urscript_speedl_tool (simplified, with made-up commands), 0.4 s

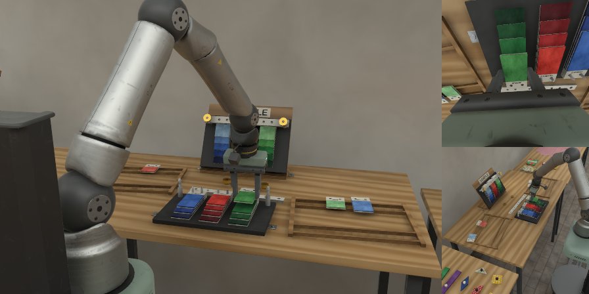R 66 469 1153, 4 99 14, -96 0 27, 51. Base. Camera 533, 0 28 96, 100 1 0

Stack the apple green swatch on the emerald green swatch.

speedl(in_tool([0.006, 0.000, 0.037, 0.00, 0.00, 0.00]), a=5)
rq_move(148)
set_base([0.000, 0.000, 0.000])
